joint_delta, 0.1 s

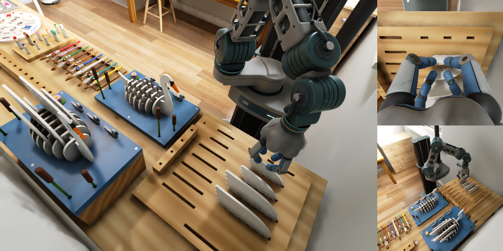R joints 49 -99 15 107 0 58 5, 404 151 957, 0 0 -100, 71 71 0, 31, tips 0 -25 158, 25 0 158, 0 25 157, -24 0 158. Torso joints 583. Base. Camera 802 110 1491, -52 -31 -80, -59 81 7

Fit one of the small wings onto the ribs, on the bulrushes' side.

R502498524520500456500499t500500500i500500500m500500500r499500499
